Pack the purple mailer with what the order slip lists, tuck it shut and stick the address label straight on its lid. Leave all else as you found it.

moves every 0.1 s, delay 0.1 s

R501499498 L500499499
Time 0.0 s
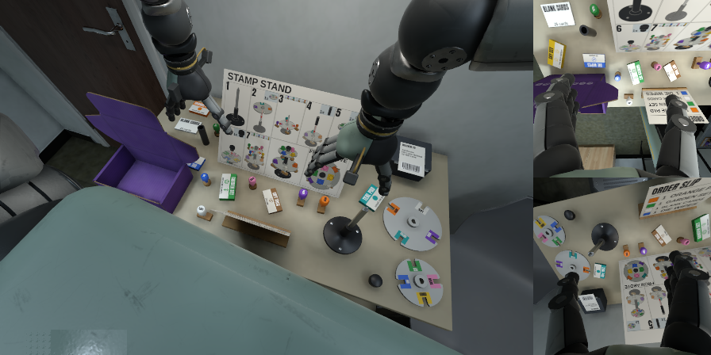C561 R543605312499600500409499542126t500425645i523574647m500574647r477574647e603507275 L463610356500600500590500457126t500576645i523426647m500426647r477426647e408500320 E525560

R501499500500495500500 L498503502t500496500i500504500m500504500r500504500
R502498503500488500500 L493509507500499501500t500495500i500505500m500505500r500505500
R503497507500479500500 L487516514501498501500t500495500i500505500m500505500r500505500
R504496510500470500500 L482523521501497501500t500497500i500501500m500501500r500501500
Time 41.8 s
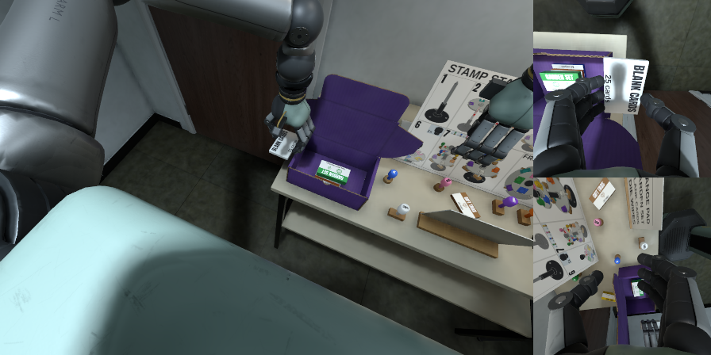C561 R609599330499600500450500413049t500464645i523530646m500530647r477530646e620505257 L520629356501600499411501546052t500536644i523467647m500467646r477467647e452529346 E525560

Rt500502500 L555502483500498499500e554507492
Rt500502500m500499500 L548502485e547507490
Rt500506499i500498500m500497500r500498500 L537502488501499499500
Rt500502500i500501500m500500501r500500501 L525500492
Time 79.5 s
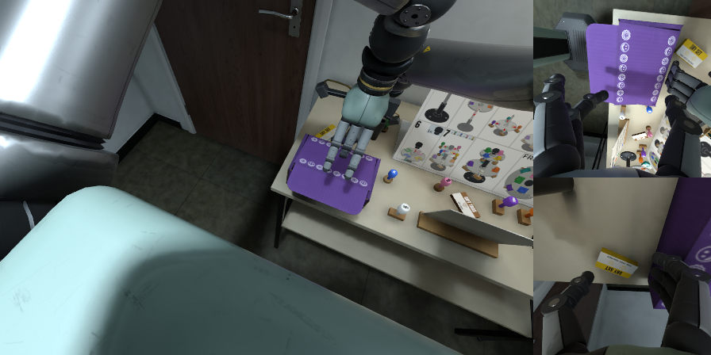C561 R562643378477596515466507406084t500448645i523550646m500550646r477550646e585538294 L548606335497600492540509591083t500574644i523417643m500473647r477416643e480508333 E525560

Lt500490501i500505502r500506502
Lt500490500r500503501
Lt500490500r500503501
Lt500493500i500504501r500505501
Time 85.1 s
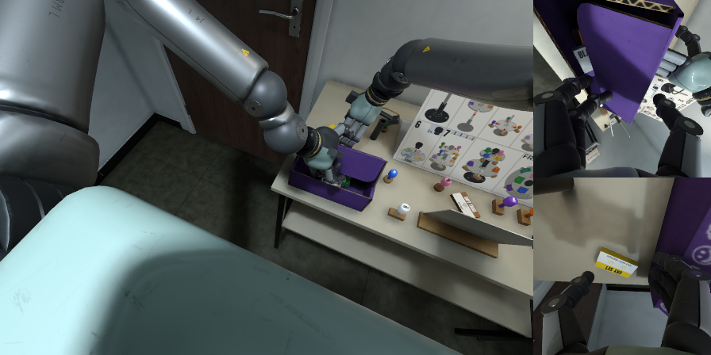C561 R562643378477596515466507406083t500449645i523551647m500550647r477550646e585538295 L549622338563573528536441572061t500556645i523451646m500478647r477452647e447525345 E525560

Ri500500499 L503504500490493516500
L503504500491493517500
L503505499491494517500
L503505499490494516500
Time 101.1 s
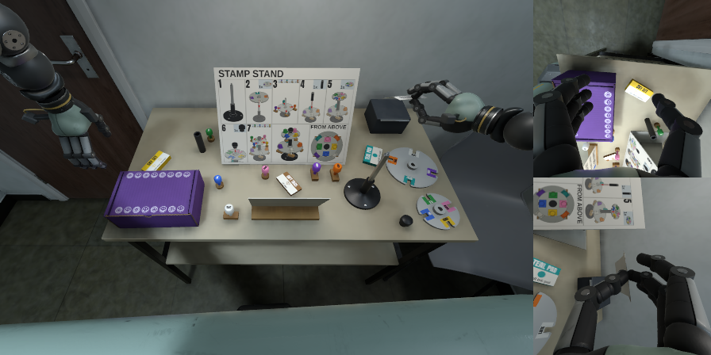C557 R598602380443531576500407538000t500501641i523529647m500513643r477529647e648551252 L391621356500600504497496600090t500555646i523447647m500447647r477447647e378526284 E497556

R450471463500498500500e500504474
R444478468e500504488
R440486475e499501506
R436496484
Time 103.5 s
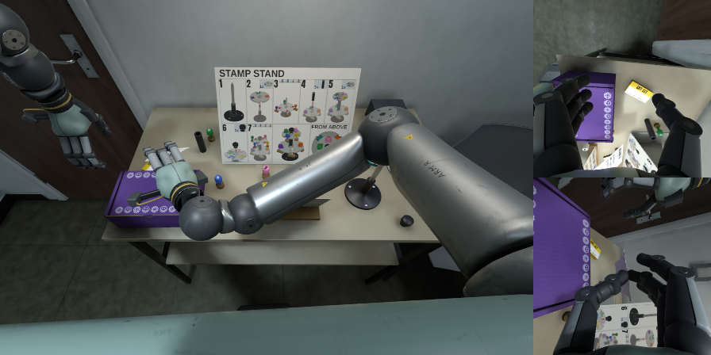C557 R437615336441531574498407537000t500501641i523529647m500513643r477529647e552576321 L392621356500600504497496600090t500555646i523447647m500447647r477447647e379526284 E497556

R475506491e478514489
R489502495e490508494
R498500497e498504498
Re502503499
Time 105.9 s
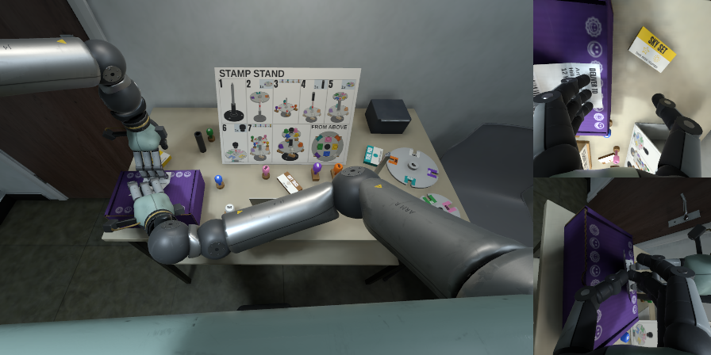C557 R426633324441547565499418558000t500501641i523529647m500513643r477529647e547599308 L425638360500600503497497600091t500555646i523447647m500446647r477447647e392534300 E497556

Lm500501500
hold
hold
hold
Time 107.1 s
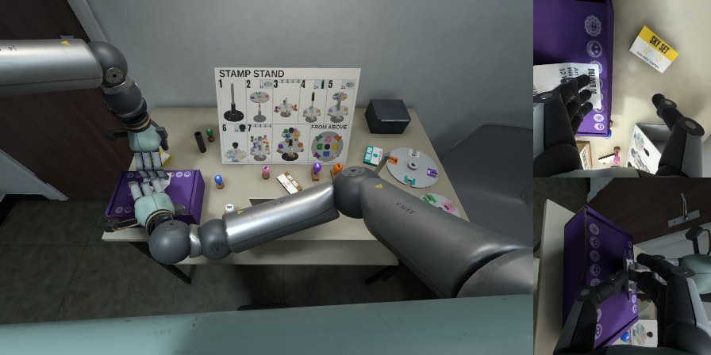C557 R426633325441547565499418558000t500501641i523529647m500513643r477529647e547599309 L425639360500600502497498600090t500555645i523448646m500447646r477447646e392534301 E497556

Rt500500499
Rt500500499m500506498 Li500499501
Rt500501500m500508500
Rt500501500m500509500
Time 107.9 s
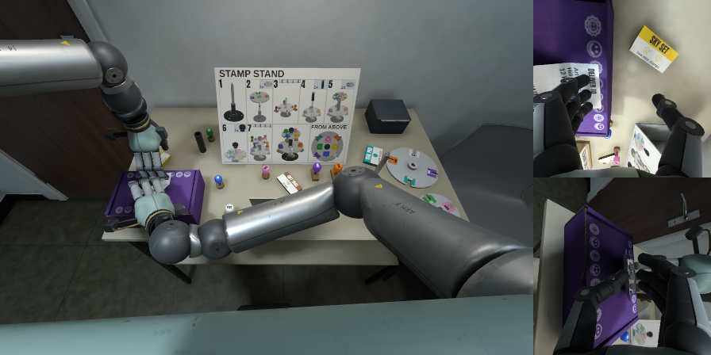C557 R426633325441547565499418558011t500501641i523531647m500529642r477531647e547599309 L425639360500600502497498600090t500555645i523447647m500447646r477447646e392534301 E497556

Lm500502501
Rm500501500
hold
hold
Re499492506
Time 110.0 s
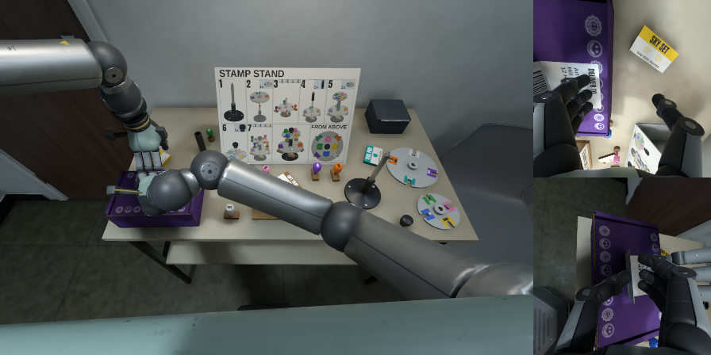C557 R425637326441575531498460592010t500505639i523531647m500532643r477531647e542611296 L425639360501600502497498600089t500555645i523447647m500448647r477447647e392534301 E497556

R503504490496500499500 Lr500499500
R502502487 Lm500501500
R501499485
R500495483 Lm500501500
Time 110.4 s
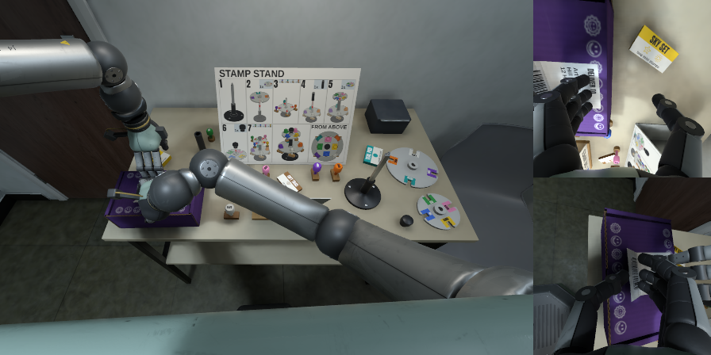C557 R426639321442577526497466594013t500502641i523531647m500532643r477531647e540613293 L425639359501600502497498600090t500555645i523446646m500447646r477446646e392534300 E497556

R500495481
R501497485m500500501r500499500 Lm500503501r500504501
Rm500499502 Lm500503501
R500499499m500498502 Lm500503501r500504501
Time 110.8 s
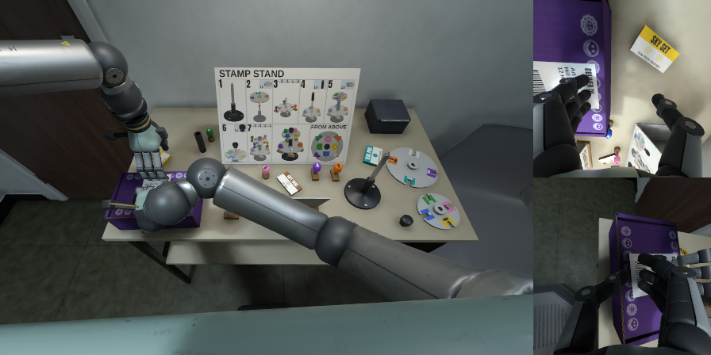C557 R426638315442577527497465594013t500502641i523531647m500532643r477531647e539615290 L425639360500600502497498600090t500554645i523446646m500446646r477444646e392534301 E497556

R500499500m500498502 Li500502501r500505501
Rm500499502 Li500503501
R503496499501500500500t500477504i500490500m500490502r500490500 L500500499r500506501
R507489498503500500500t500474504i500494500m500494501r500494500 L500495497r500506501
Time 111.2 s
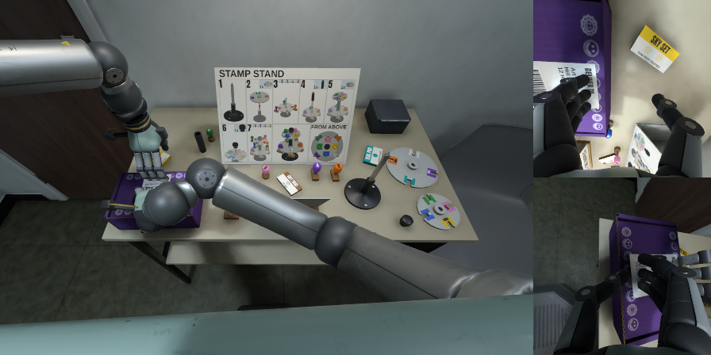C557 R426638315442577527497465594012t500501641i523531647m500531646r477531647e539615290 L425639359500600502497498600090t500554645i523446647m500447646r477445646e392534301 E497556

R514481498506500501500i500499500m500499501r500499500 L501491492m500503501r500506501
R523474499510500501500t500478501i500506500m500506500r500507500e512502502 L501489483501501500500i500500499m500499500r500501500
R532471503514500500500t500481500i500510500m500510500r500510500 L501492478i500499499r500498499
R541472510518500500500t500483500i500510500m500510500r500510500 L502499476
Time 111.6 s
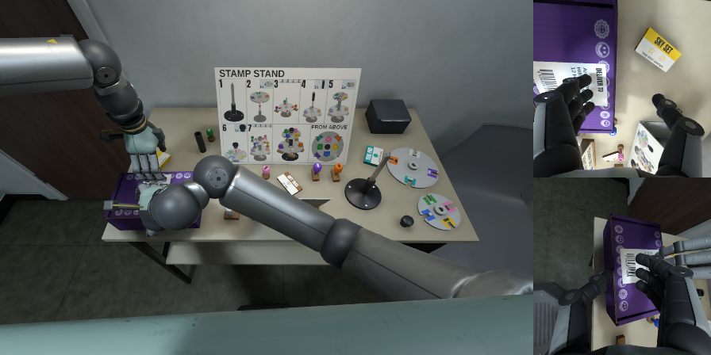C557 R434629315441573535497455589037t500474645i523529647m500529647r477529647e542617289 L425636354500600503498497600088t500555645i523449647m500449647r477450647e390532297 E497556

R545475515519501500500 L502506481
R548476518519501500500 L501511490i500499500
R545477517518500500500m500502500r500502500 L501510497r500499500
R540478515517500500500 L501505499
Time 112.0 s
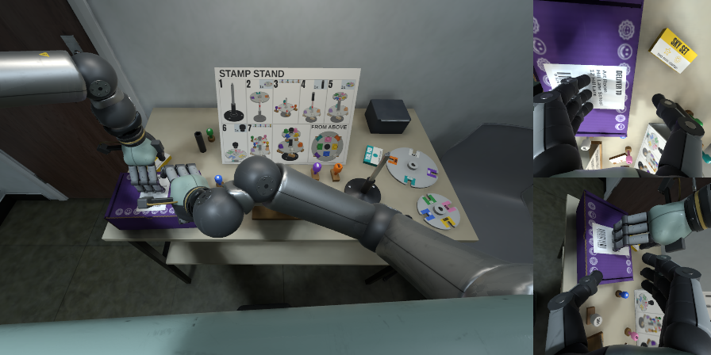C557 R453618322441560555498432573058t500461645i523537647m500537647r477537647e561614297 L425639349500600503498497600090t500555645i523447646m500447647r477447646e385533295 E497556

R534482512514500501500e556432542 L501501499
R525487509510500501500e541438531 L500495499
R517491506506500500500e524455520 L501491490
Re508477510 L501493472
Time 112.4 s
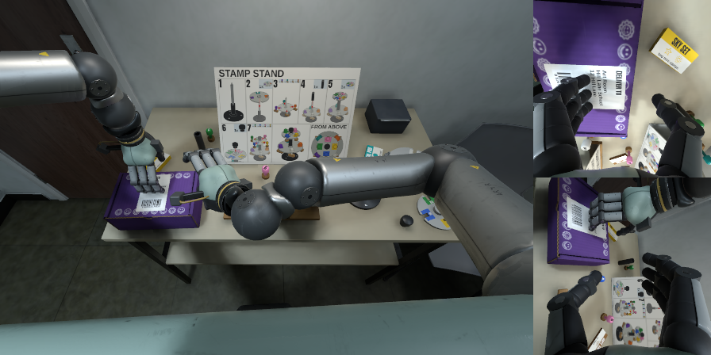C557 R465611327441548565499419558059t500460645i523537647m500537647r477537647e583589313 L425638348500600503498497600090t500554645i523447646m500447647r477447646e385533294 E497556

Re503494503 L501499467
R500499498e502501501 L500506480
Re501501501 L501509494
Re501500501 L501506500
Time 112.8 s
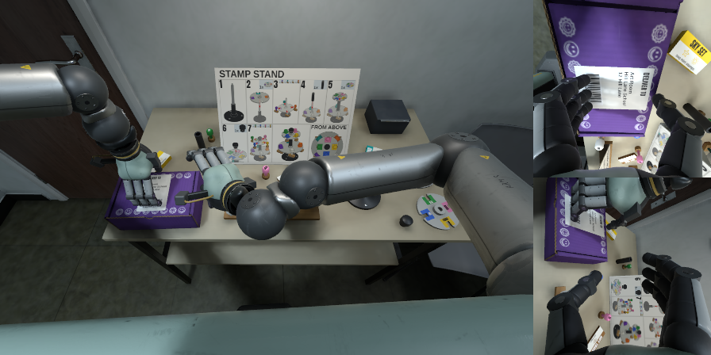C557 R467611328441547566498418558059t500460645i523537647m500537647r477537647e586583316 L426639339500600503497497600090t500554645i523447646m500447647r477447646e380533290 E497556

Re501500501 L502499501
Re501501501 L501493500
Re501501501 L499484499
Re501500501 L496476499
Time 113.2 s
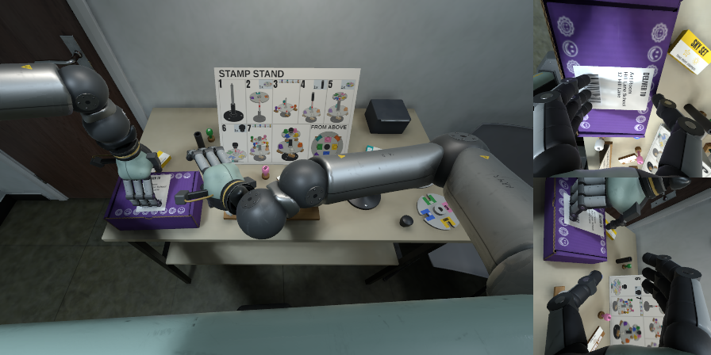C557 R467611328441548565498418558059t500460645i523537647m500537647r477537647e586583315 L425638338500600503498497600090t500554645i523447646m500447647r477446646e380533289 E497556

Re501499502 L489471498
Re501499502 L479468495
Re502500501 L470467494
R500499499e502500501 L464469492
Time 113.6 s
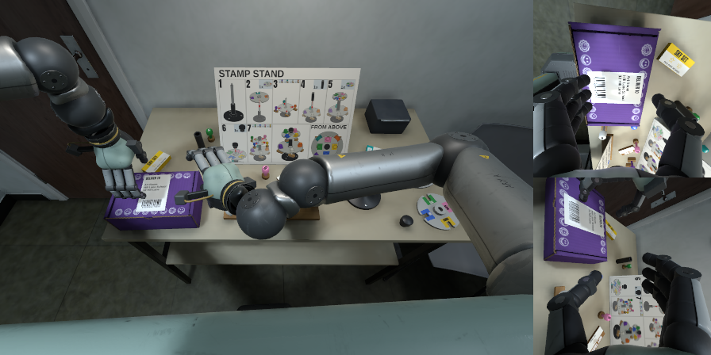C557 R466611328441547565498418558059t500460645i523537647m500537647r477537647e585583315 L418625337500600503498497600090t500554645i523447646m500447647r477446646e376529283 E497556

Re501500501 L460471490
Re501499502 L459471490
Re501500502 L463473491
Re502500501 L469477493
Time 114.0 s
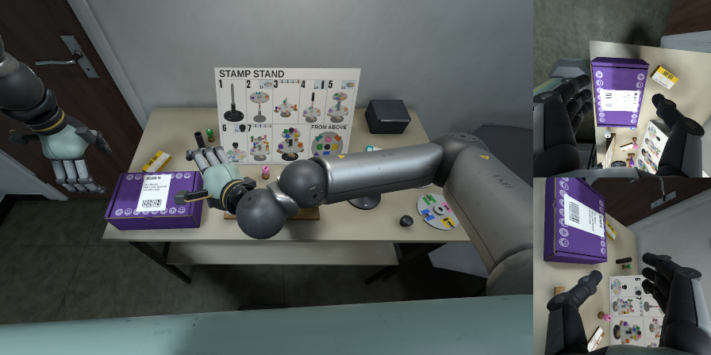C557 R467611328441548565498418558059t500460645i523537647m500537647r477537647e586583316 L401613334501600504498496600090t500554645i523447646m500447647r477446646e369527269 E497556

Re502500501 L479484495
Re500499502 L491492497
Re500500502
Re501501501
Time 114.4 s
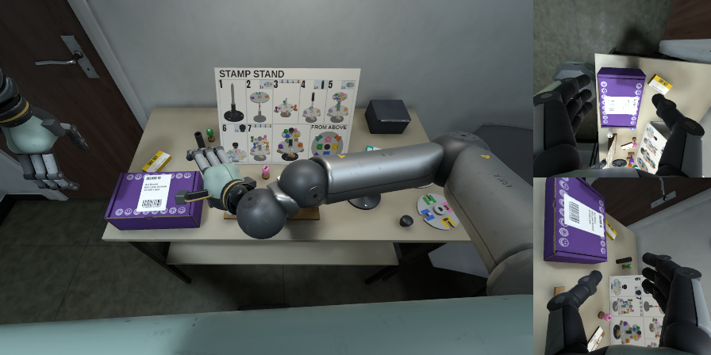C557 R467611328441547565498418558059t500460645i523537647m500537647r477537647e586583316 L393608332501600504498496600090t500554645i523447646m500447647r477446646e366526263 E497556

Re501501501
Re501500501
Re501500501
Re501500501
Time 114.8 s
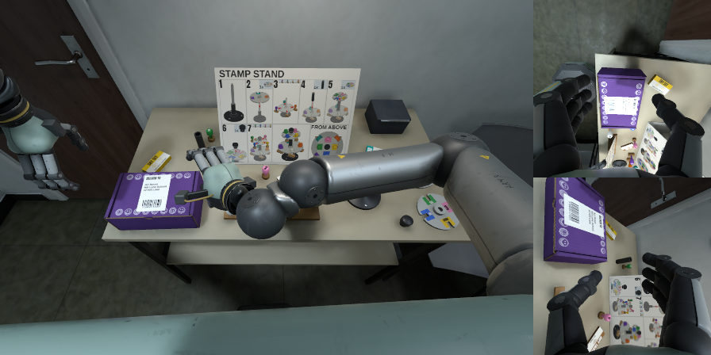C557 R467611328441548565498418558059t500460645i523537647m500537647r477537647e586583316 L393608332500600503498497600090t500554645i523447646m500447647r477446646e366526263 E497556

Re500499502 L502498499
Re500499502
Re501501501
Re501501501
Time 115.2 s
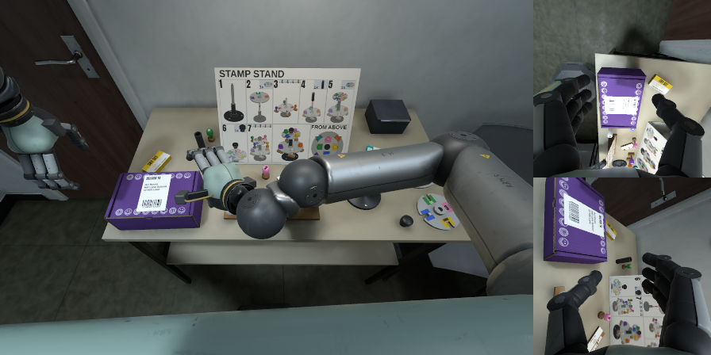C557 R467611328441548565498418558059t500460645i523537647m500537647r477537647e586583316 L394608332500600503498497600090t500554645i523447646m500447647r477446646e366526263 E497556

Re501501501
Re501501501
hold
hold
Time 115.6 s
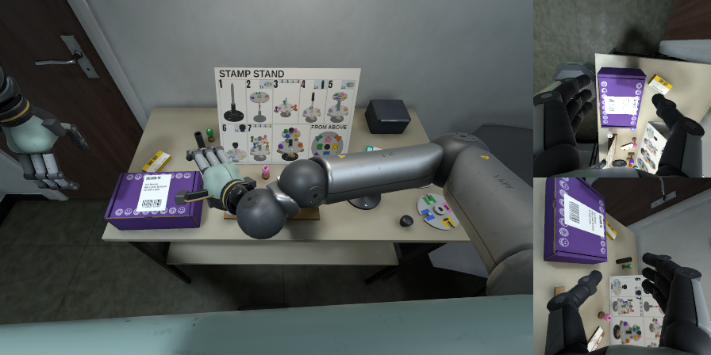C557 R467611328441548565498418558059t500460645i523537647m500537647r477537647e586584316 L394608332500600503498497600090t500554645i523447646m500447647r477446646e366526263 E497556

hold
hold
hold
hold
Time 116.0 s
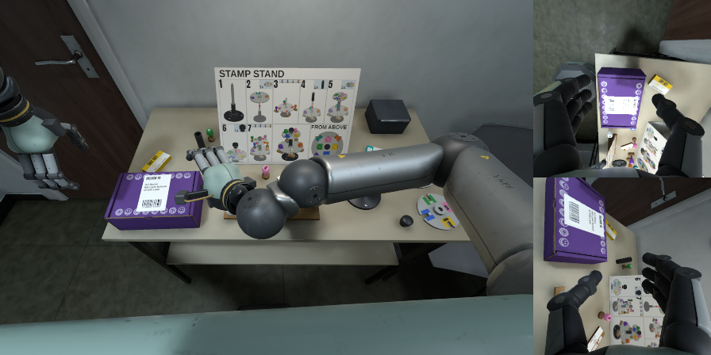C557 R467611328441548565498418558059t500460645i523537647m500537647r477537647e586584316 L394608332500600503498497600090t500554645i523447646m500447647r477446646e366526263 E497556

hold
hold
hold
hold
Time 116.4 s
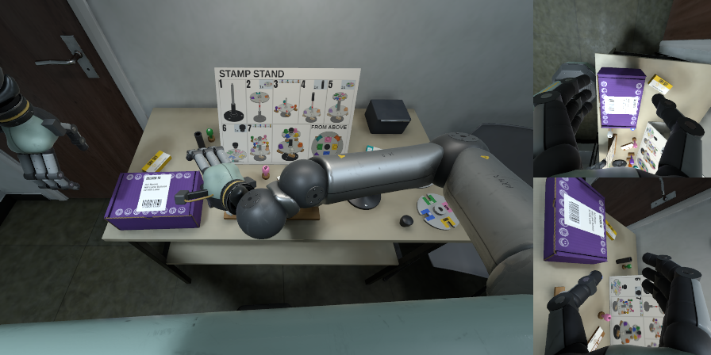C557 R467611328441548565498418558059t500460645i523537647m500537647r477537647e586584316 L394608332500600503498497600090t500554645i523447646m500447647r477446646e366526263 E497556

done
